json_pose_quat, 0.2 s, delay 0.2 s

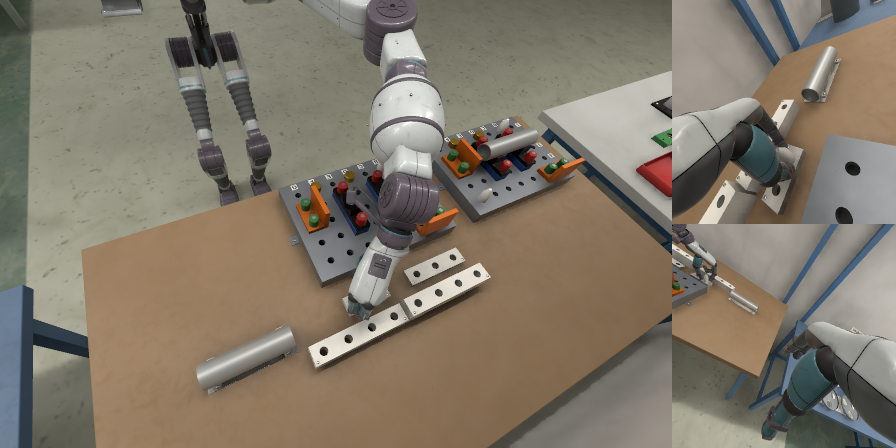R 542 -404 316, 0 0 -100, 100 0 0, 119, tips 21 -14 152, 30 130 154, 6 130 155. L 1021 134 40, 3 -3 -100, -76 64 -4, 11, tips 21 -35 153, 23 -79 155, 9 -54 93. Base. Camera 1169 -41 674, -45 27 -85, 38 92 9
{"right": {"position": [0.542, -0.404, 0.316], "rotation": [0.001, 0.707, 0.707, 0.001], "gripper": 0.119, "thumb": [0.021, -0.014, 0.152], "index": [0.030, 0.130, 0.154], "middle": [0.006, 0.130, 0.155]}, "left": {"position": [1.021, 0.134, 0.040], "rotation": [0.007, -0.421, 0.907, -0.018], "gripper": 0.011, "thumb": [0.021, -0.035, 0.153], "index": [0.023, -0.079, 0.155], "middle": [0.009, -0.054, 0.093]}, "base": [0.000, 0.000, 0.000]}

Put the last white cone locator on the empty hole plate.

{"left": {"gripper": 0.000, "thumb": [0.022, -0.047, 0.150], "index": [0.025, -0.064, 0.151], "middle": [0.009, -0.054, 0.089]}}
